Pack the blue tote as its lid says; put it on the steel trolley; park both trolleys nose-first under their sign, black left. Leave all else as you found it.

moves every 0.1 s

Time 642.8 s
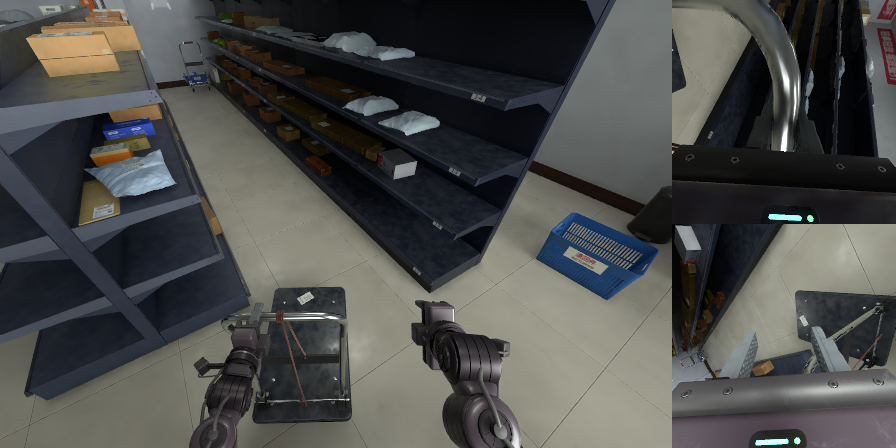C541 R550640329500571571499571429060e575627208 L454658346502519598500402519023e427626209 E500540

B512489506
B518485509
B523480511
B528475513
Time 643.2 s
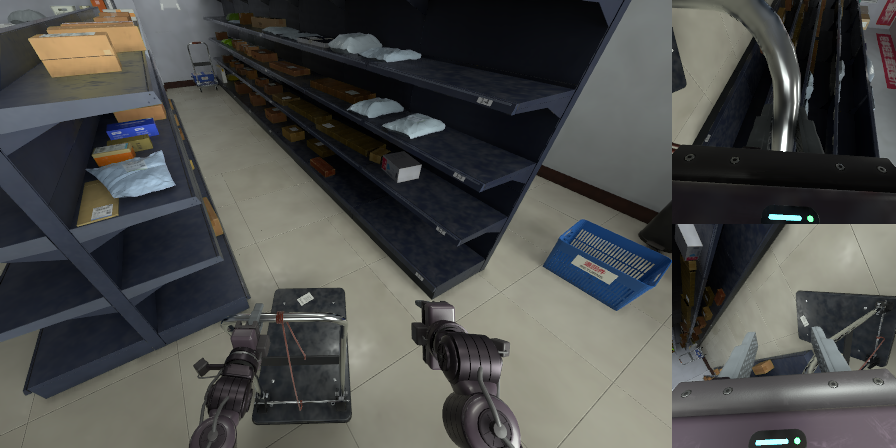C541 R550640329500571571499571429060e574627207 L454658346502519598500402519023e425626208 E500540

B532471516
L502499503 B536468518
B539465520
B543462521
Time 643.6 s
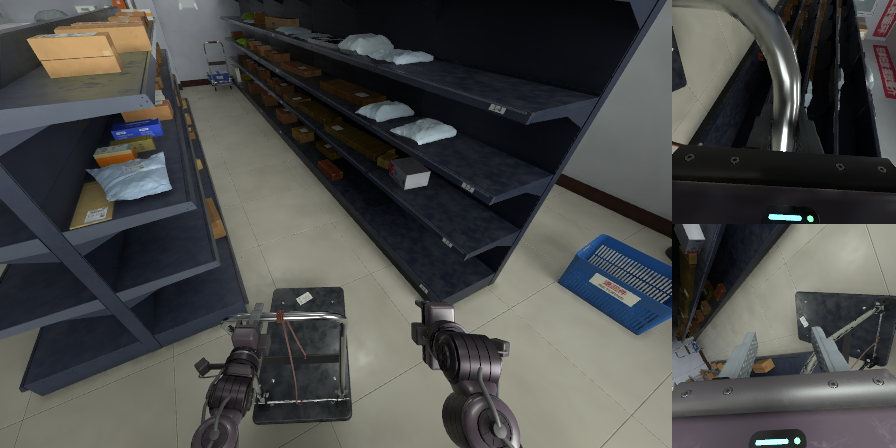C541 R550640329500571570499570429060e573627206 L454658346501519598500402519023e425627208 E500540

B546459523
B549457524
B551456526
B552455526
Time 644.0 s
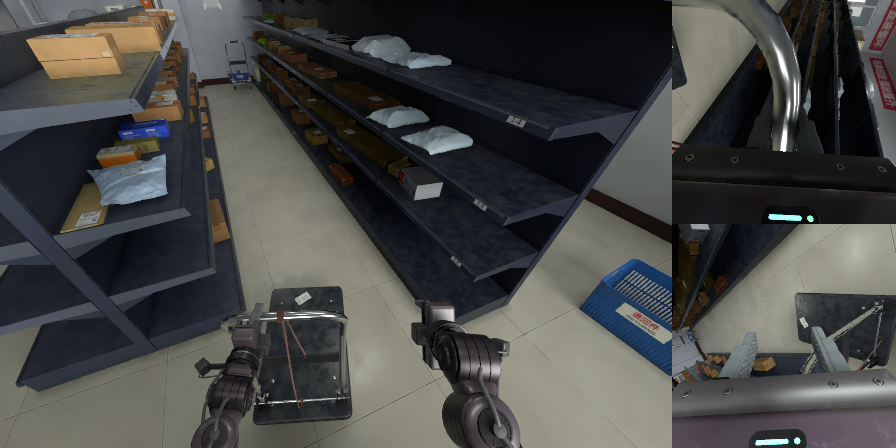C541 R550640329500571570499570429060e572627205 L454658346501519598499402519023e424627207 E500540

B553454526
B553454526
B553454527
B551455526
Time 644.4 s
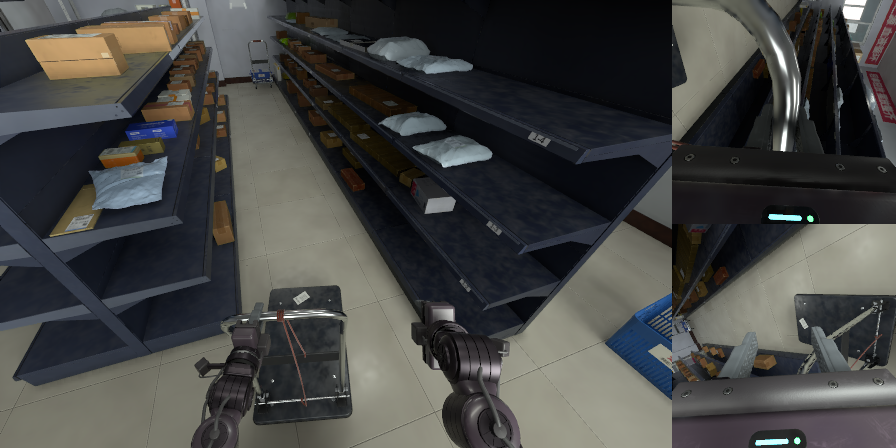C541 R550640329500571570499570429060e572627205 L454658346501519598499402519023e424627207 E500540

B550456525
B548457524
B545460523
B542463521
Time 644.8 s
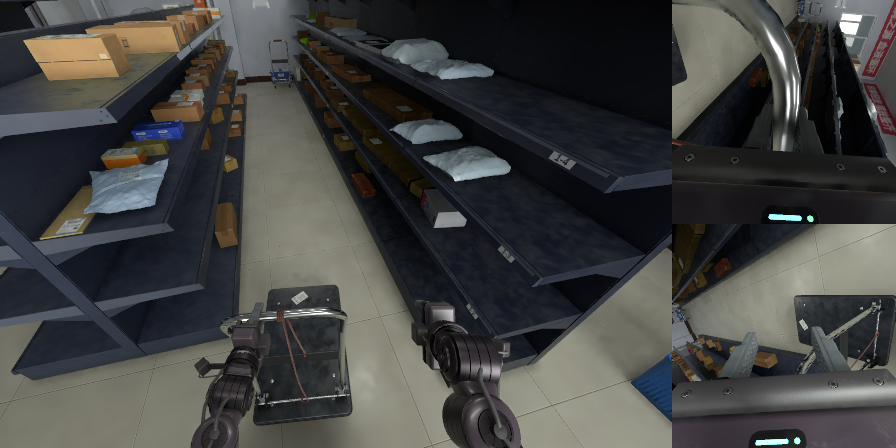C541 R550641328500571570499570429060e572627205 L454658346501519598499402520023e424627207 E500540

B539466519
B535469517
B531473515
B526477513
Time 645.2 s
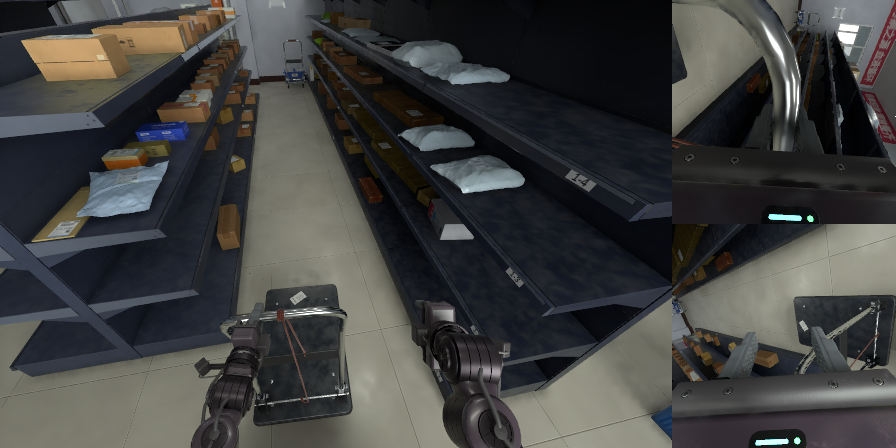C541 R550640328500571570499570429060e573627206 L454658346501520598499402520023e425627207 E500540

B521481511
B515485508
B510490506
B505495503
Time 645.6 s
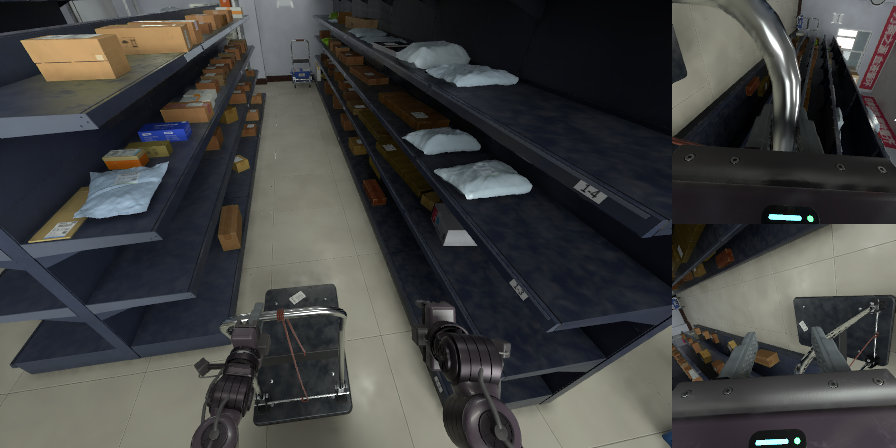C541 R550640328500571570499570429060e574627207 L454658346501520598499402520023e426626208 E500540

hold
hold
hold
hold
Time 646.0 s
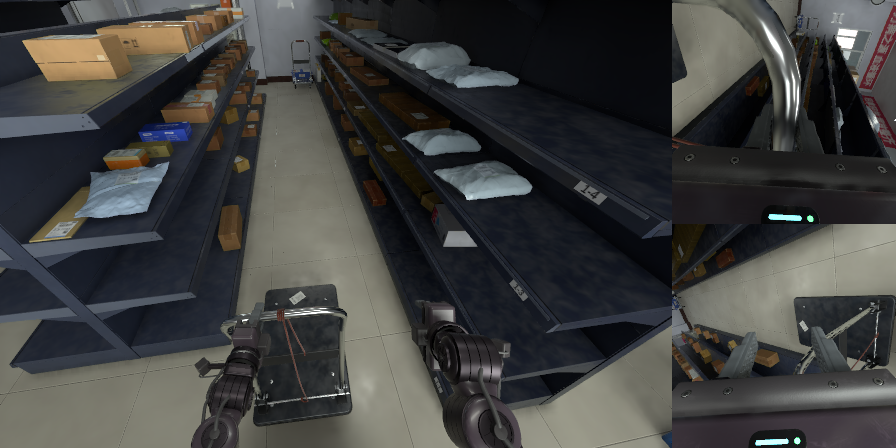C541 R550640328500571570499570429060e575627208 L454658346501519598499402519023e427627209 E500540

hold
hold
L500499499500500500500
hold
